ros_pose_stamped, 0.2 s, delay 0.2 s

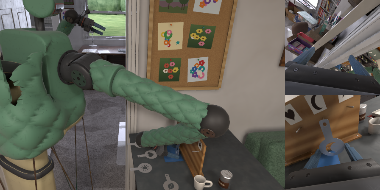R 381 -583 892, 48 -78 -41, -87 -48 -11, 77. L 578 60 1489, 53 -74 -42, -65 -67 37, 110. Camera -594 -848 1663, 82 41 -40, 46 -89 3
right_pose: {position: {x: 0.3813, y: -0.5831, z: 0.8920}, orientation: {x: 0.706, y: -0.454, z: 0.491, w: 0.235}}
right_gripper: {position: 0.0769}
left_pose: {position: {x: 0.5780, y: 0.0596, z: 1.4895}, orientation: {x: 0.812, y: -0.221, z: 0.418, w: 0.342}}
left_gripper: {position: 0.1100}

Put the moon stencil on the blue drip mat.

right_pose: {position: {x: 0.3846, y: -0.5657, z: 0.8938}, orientation: {x: 0.654, y: -0.583, z: 0.449, w: 0.176}}
right_gripper: {position: 0.0712}
left_pose: {position: {x: 0.5777, y: 0.0596, z: 1.4896}, orientation: {x: 0.812, y: -0.221, z: 0.419, w: 0.342}}
